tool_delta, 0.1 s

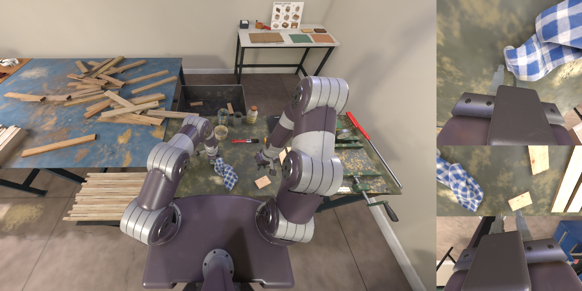R 228 710 322, -1 100 0, 98 1 19, 28. L -38 878 442, 0 100 1, 1 1 -100, 24. Base. Head 0 57. Camera 1689, 0 84 54, 100 0 0

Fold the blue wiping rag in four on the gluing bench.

R500500500 L503500501 B500500500
